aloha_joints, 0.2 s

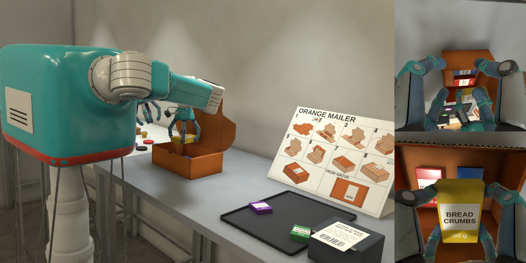R joints 78 12 -63 66 73 -94 22, 491 8 118, -1 0 -100, 73 69 0, 75, tips 0 -45 123, 43 0 123, 0 43 123, -45 0 123. L joints 45 44 -29 110 73 -97 -79, 454 183 166, 13 -34 -93, 73 66 -14, 56, tips 0 35 123, 35 0 123, 0 -35 123, -35 0 123. Torso joints 508. Base. Camera -454 -991 448, 70 68 -21, 71 -71 4
[0.790, 0.760, -0.504, 1.928, 1.270, -1.689, -1.384, 0.45, 0.000, 0.035, 0.123, 0.035, 0.000, 0.123, 0.000, -0.035, 0.123, -0.035, 0.000, 0.123, 1.353, 0.206, -1.093, 1.144, 1.273, -1.641, 0.381, 0.60, 0.000, -0.045, 0.123, 0.043, 0.000, 0.123, 0.000, 0.043, 0.123, -0.045, 0.000, 0.123, 0.508, 0.000, 0.000, 0.000]

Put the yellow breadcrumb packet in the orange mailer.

[0.792, 0.758, -0.506, 1.927, 1.269, -1.689, -1.382, 0.45, 0.000, 0.035, 0.123, 0.036, 0.000, 0.123, 0.000, -0.035, 0.123, -0.035, 0.000, 0.123, 1.371, 0.151, -1.089, 1.075, 1.259, -1.623, 0.406, 0.48, 0.000, -0.011, 0.112, -0.003, 0.000, 0.102, -0.004, -0.005, 0.101, 0.005, 0.000, 0.099, 0.508, 0.000, 0.000, 0.000]
